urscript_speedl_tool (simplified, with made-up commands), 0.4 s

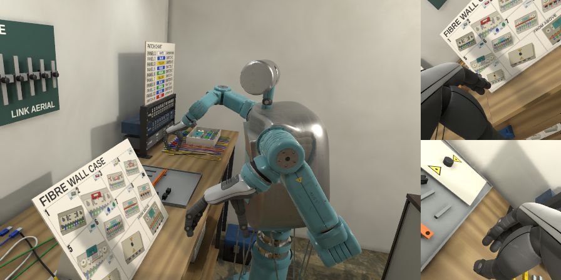R -139 475 1329, -1 100 0, -98 -1 18, 24, tips 15 27 125, 21 66 125, 4 66 125. L 48 375 549, 0 100 0, 100 0 -3, 96, tips 15 12 123, 21 -106 124, 4 -106 125. Base. Camera 574, 2 30 95, 100 -8 0

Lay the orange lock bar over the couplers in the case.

right: speedl(in_tool([0.235, 0.010, 0.005, 0.00, 0.00, 0.00]), a=5)
right: rq_move(190)
right: set_thumb([0.000, 0.000, 0.000])
right: set_index([0.000, 0.000, 0.000])
right: set_middle([0.000, 0.000, 0.000])
left: speedl(in_tool([0.000, 0.000, 0.000, 0.00, 0.00, 0.00]), a=5)
left: rq_move(0)
left: set_thumb([0.000, 0.000, 0.000])
left: set_index([0.000, 0.000, 0.000])
left: set_middle([0.000, 0.000, 0.000])
set_base([0.000, 0.000, 0.000])
